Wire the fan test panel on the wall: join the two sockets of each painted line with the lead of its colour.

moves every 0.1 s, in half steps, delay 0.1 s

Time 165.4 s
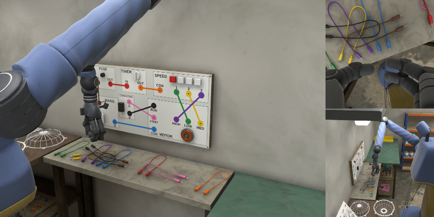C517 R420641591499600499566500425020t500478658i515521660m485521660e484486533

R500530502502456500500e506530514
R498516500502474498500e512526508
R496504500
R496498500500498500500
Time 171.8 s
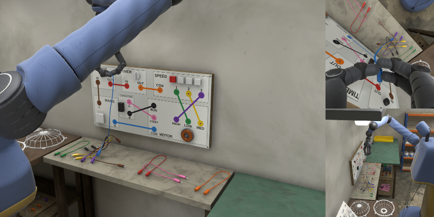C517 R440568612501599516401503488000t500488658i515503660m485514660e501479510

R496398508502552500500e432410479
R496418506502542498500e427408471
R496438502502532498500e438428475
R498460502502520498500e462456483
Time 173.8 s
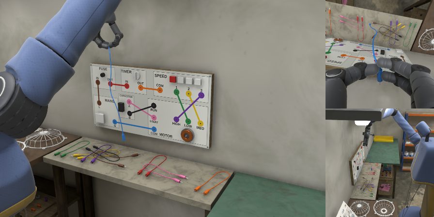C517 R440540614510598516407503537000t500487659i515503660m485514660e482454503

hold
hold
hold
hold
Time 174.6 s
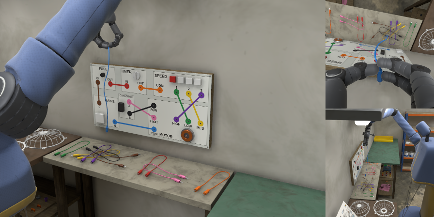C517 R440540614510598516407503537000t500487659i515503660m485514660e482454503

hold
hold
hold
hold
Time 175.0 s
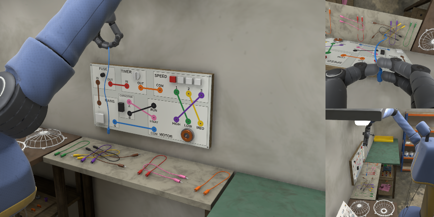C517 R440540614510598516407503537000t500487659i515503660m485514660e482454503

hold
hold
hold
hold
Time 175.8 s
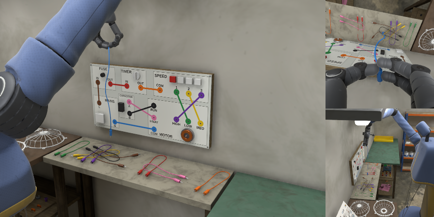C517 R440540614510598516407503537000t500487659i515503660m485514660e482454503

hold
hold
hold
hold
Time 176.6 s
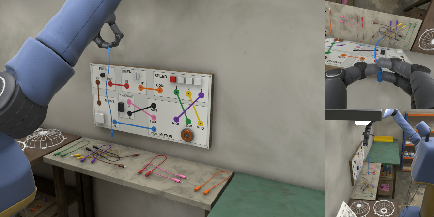C517 R440540614510598516407503537000t500487659i515503660m485514660e482454503

hold
hold
hold
hold
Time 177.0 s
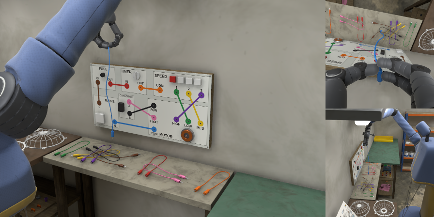C517 R440540614510598516407503537000t500487659i515503660m485514660e482454503

hold
hold
hold
hold
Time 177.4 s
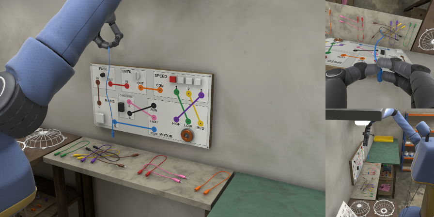C517 R440540614510598516407503537000t500487659i515503660m485514660e482454503

hold
hold
hold
hold
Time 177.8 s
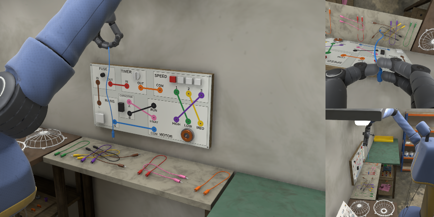C517 R440540614510598516407503537000t500487659i515503660m485514660e482454503

hold
hold
hold
hold
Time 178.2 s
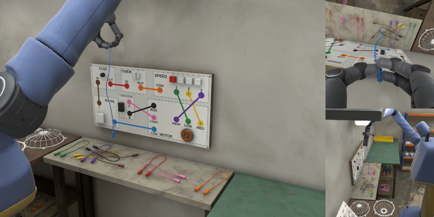C517 R440540614510598516407503537000t500487659i515503660m485514660e482454503

hold
hold
R500498490e506498490
R506500480e508490476
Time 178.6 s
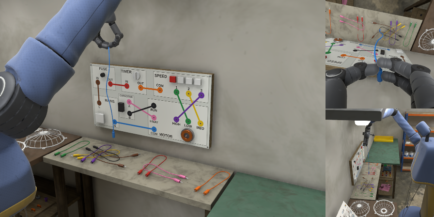C517 R440540614510598516407503537000t500487659i515503660m485514660e482454503

R515502466e509482460
R519504456e509476448
R527506445e517478438
R533508437t500514491i500488492m500487493e533492437
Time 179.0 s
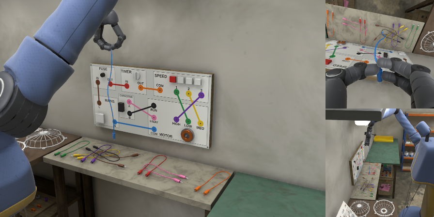C517 R444542606510598517407503537000t500487659i515503660m485514660e483450494

R543510431t500517489i500486491m500485492e549508435
R553512429500500500500e557516431
R565514429t500514491i500489492m500487493e559520427
R577516431500500500500t500513492i500489493m500488494e559526425
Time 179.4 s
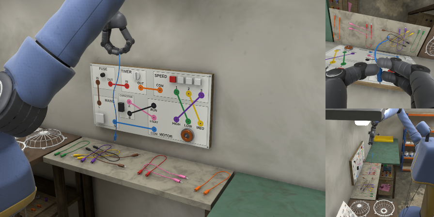C517 R456545591510598517407502537000t500488659i515503660m485514660e492450479

R591518434e562532421
R601518438t500512493i500490494m500489495e559536423
R603518448t500513492i500489493m500488494e553536433
R601516462t500516490i500487492m500486493e543534445
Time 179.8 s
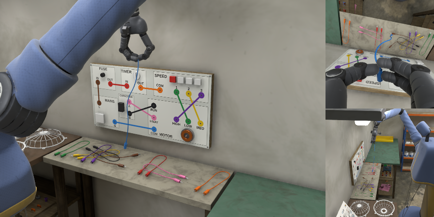C517 R480550575509598518407501537000t500487659i515503661m485514661e508458457

R594514476500502498500t500518488i500485490m500484491e535530459
R586512486t500520486i500484489m500482490e529528469
R578510493t500522484i500482487m500480488e524524480
R572508497t500524482i500480486m500478487e520522488
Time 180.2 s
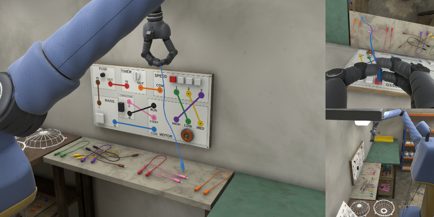C517 R501554572509598518407501538000t500488659i515503660m485514661e515464449

R560506501e514518492
R548508503t500522484i500483487m500480488
R530518505
R514534508t500519487i500485490m500483491e526534510
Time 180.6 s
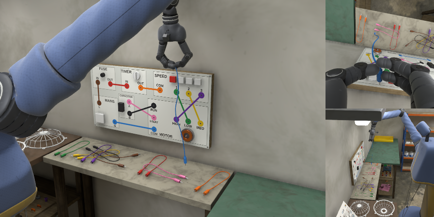C517 R512557573509598518407501538000t500488659i515502660m485514661e517467449

R496558516t500516489i500488491m500486492
R482576522t500513492i500490494m500488494
R465592529t500512492i500491494m500489494
R453602535t500514490i500489492m500487493e515536554
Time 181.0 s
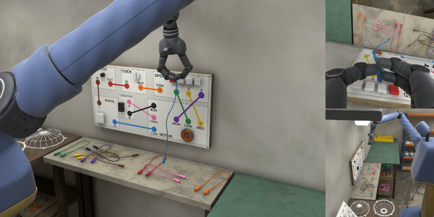C517 R511571577509598518407502538000t500488659i515502661m485514661e521473454

R435598543t500517489i500487491m500485492e507528566
R417584546t500519486i500485489m500483490e499526576
R401572548502502500500t500521485i500483488m500481489e490522584
R393562548t500523482i500482486m500479487e482520590
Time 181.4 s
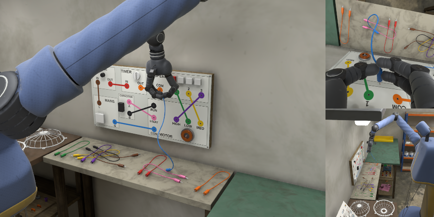C517 R496592586510598517408503538000t500488659i515502660m485514661e521479470

R389558548502502500500t500524482i500481486m500478487e476518594
R391558550502502502500e472522597
R391558550502502502500e466524599
R391558548e462528599
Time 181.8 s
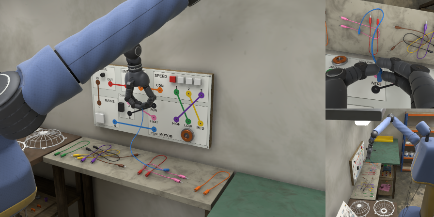C517 R469608599510598517409502540000t500488659i515502660m485514661e512482498

R391558550e456530599
R393558550502502502500e452534599
R393558550e448538597
R391558548502502502500e440542597
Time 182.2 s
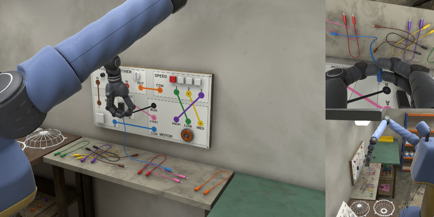C517 R446621610510598518409502542000t500488659i515502660m485514661e500489521

R397558552e438546593
R407556556502502500500e438550587
R439550563e449548571
R473540565e465544551
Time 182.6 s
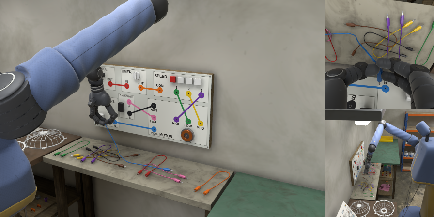C517 R428633621510598517410502543000t500488659i515502660m485514661e488496536

R499526554e483534530
R511514538e496524514
R510504518e502514506
R502498504t500521484i500484488m500480489
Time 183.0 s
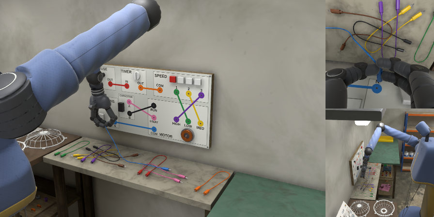C517 R428639632510598518410501543000t500488659i515502660m485514661e482503544

R498496500t500518487i500486490m500483491
Rt500515490i500489492m500486492
Rt500512492i500491494m500488494
hold
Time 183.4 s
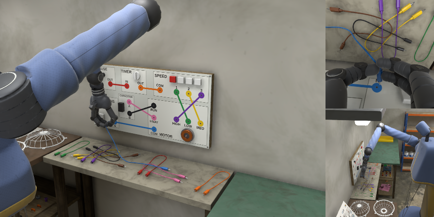C517 R428639632510598518410501543000t500488659i515502660m485514661e482503545

R500498500
R502498500
hold
hold
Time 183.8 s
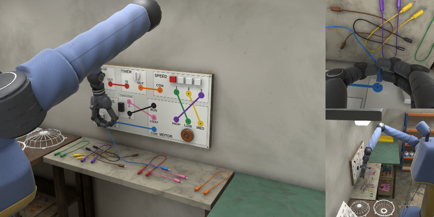C517 R428639632510598518410501543000t500488659i515502660m485514661e482503544

R500500506504506508500
R504502514508514518500
R510506516512518524500t500513491
R508508518514516524500t500512492
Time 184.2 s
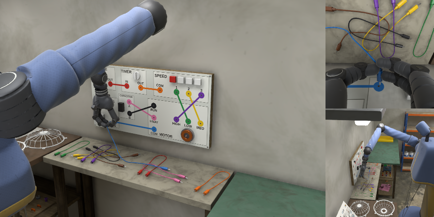C517 R429639634503598522413491549000t500488659i515502660m485514661e488506542

R506506516510510516500t500514491i500490493m500486493
R502506512t500517488i500488491m500484491
R498504510t500514491i500490493m500487493
R498504508t500512492i500492494m500488494e492504508
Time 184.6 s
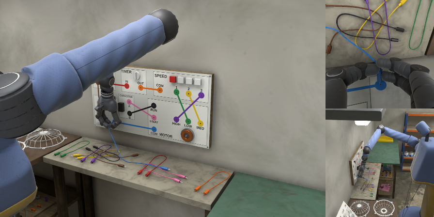C517 R430641638495596527418481554000t500488659i515502660m485514661e496513538

R502502508e494502506
R502498506e498506504
R502498504t500513491i500490493e500510504
hold
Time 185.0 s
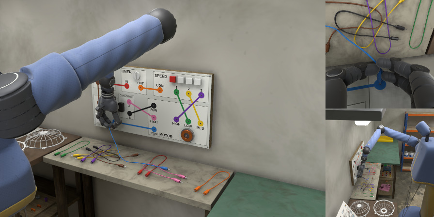C517 R431642639495596527418481554000t500488659i515502660m485514661e495513538

Rt500516489i500489492m500485492
Rt500518488i500487491m500483491
Rt500520486i500485489m500482490
Rt500522483i500483487m500480488
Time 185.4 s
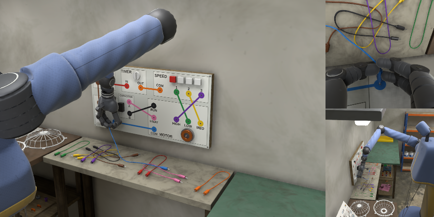C517 R431642639495596527418481553000t500488659i515502660m485514661e495513538

Rt500524482i500481486m500478487
hold
R500494502
R502488502
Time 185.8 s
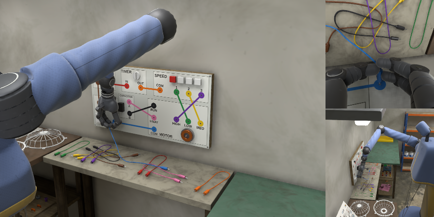C517 R431642639495596527418481553000t500488659i515502660m485514661e495513538

R504486504
R504488506
R506490508t500524481
R508490514
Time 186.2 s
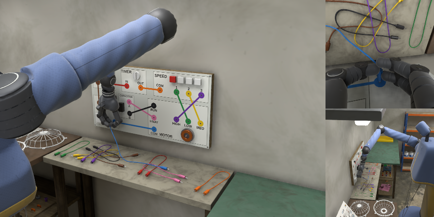C517 R432641640494596526418481553000t500489659i515502660m485514661e496512538

R510492516m500477485
R510492516
R508492514
hold
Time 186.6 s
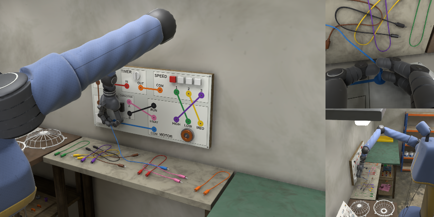C517 R432641641494596526417481553000t500489659i515502660m485515662e495513539

hold
hold
R502494506t500523482i500482487m500477486
R498496500t500515488i500492492m500485490
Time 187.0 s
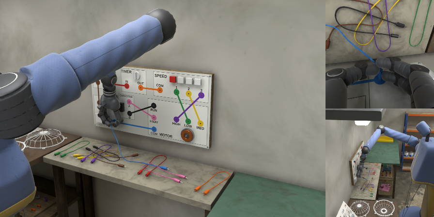C517 R432641641494596526418481553000t500489659i515502660m485515662e495513539

R498498500t500500497i500508498m500497496
R498496500t500490501i500518500m500505498
Rt500488501i500519501m500506499
R496494496t500489501i500515502m500507500
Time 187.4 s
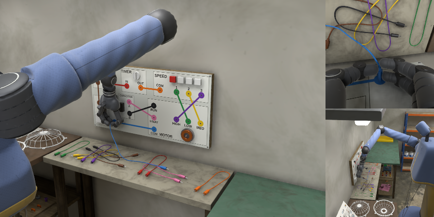C517 R433641642495596527418480553008t500483659i515512659m485517659e496513538

R490486484t500496500i500506501m500503501
R487474472t500500499i500501500e502480490
R477472454i500499500
R469478437498502500500t500501500m500499500
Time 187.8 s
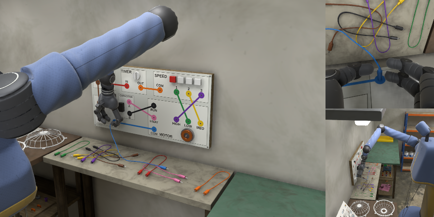C517 R431637637495596527418480554022t500477658i515522660m485521660e496510537

R481490436498506500500
R503498444496510500500e518494478
R531504453494516500500e520496476
R557508459492522500500e529504473
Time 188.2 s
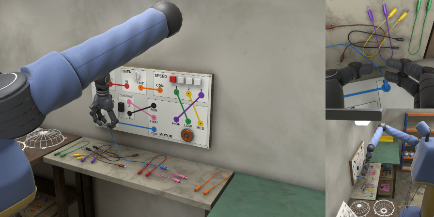C517 R429636624496597526421481559021t500478659i515521660m485521660e500507532

R579512456490530500500e539510465
R591514450490536500500e545514457
R597516444490538500500e547516453
R601516442490538500500e547516449
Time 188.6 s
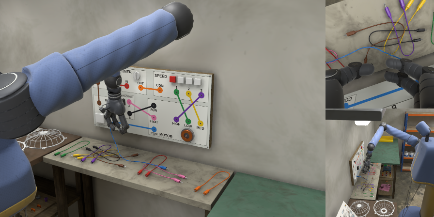C517 R448639613502598520438486577020t500478659i515521660m485520660e508508523

R603516442488538502500e547516447
R603516444488540502500e545520447
R603516444490540502500e545522443
R603516442490538504500e545524439
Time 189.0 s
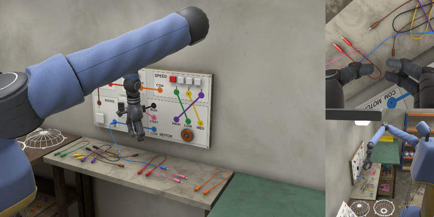C517 R472643601504599511464492593020t500478659i515521660m485520660e519511511

R601514444490538506500e543522437
R597516446492538504500e537524443
R583514454492532504500e531522451
R567508463494526504500e525518458
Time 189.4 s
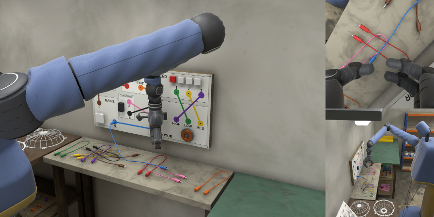C517 R494648588502600503492497600020t500478659i515521660m485520660e529515496

R549504473496520502500
R532502481498514500500
R516500488
hold
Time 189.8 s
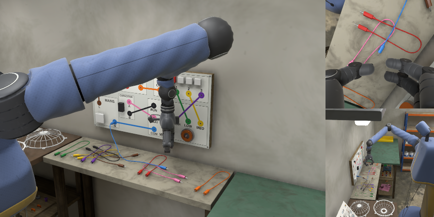C517 R504649583500600501506499600020t500478659i515521660m485520660e533518488

hold
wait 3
R496496500
hold
hold
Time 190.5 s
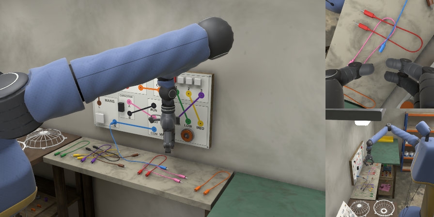C517 R505649583500600500506500600020t500478659i515521660m485520660e533518488

hold
R494510500500510500500
R490526500500520500500
R486544502500530500500
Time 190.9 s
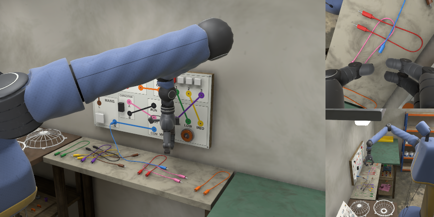C517 R504651583500600500511500599020t500478659i515521660m485520660e533519488

R482556504500536500500e500542524
R482564504500538500500e500546524
R484562504500536500500e502550520
R488552500500524500500e502544514
